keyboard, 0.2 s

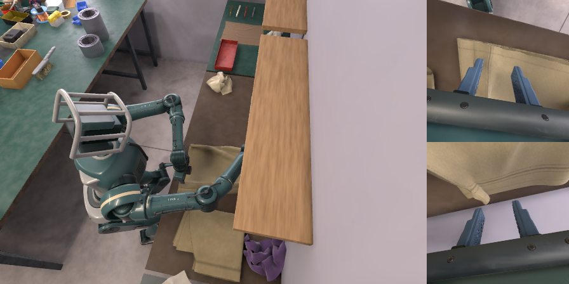R 288 1083 501, 60 79 -11, 19 0 98, 45. L -148 1096 471, 0 100 0, 19 0 98, 45. Base. Camera 1929, 0 85 53, 100 0 0

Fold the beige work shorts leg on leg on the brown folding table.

R> w1
